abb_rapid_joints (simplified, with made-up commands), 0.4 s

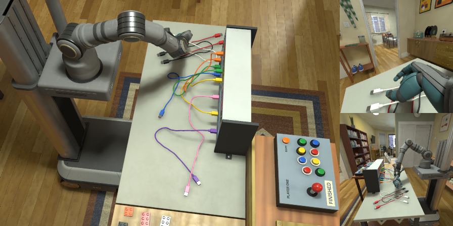R joints 12 55 32 107 -104 -31 95, 405 294 100, -46 60 -66, 79 61 0, 17, tips 12 19 104, 13 60 105, 5 37 62. Torso joints 583. Base. Camera 491 -824 1262, -6 51 -86, 99 12 0
MoveAbsJ [12.0,55.0,32.5,106.6,-103.7,-31.5,94.6], v10, fine, tool0;
g_MoveTo 16.6;
Set_thumb [12.5,19.1,104.3];
Set_index [12.7,59.9,105.1];
Set_middle [5.4,36.8,62.1];
Set_torso [583.5];
Set_base [0.0,0.0,0.0];

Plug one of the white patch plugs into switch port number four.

MoveAbsJ [-3.4,63.9,22.1,84.7,-129.3,-51.6,108.5], v300, fine, tool0;
g_MoveTo 16.4;
Set_thumb [12.8,19.1,104.3];
Set_index [12.9,60.4,105.1];
Set_middle [5.4,36.6,61.8];
Set_base [0.2,0.0,0.0];
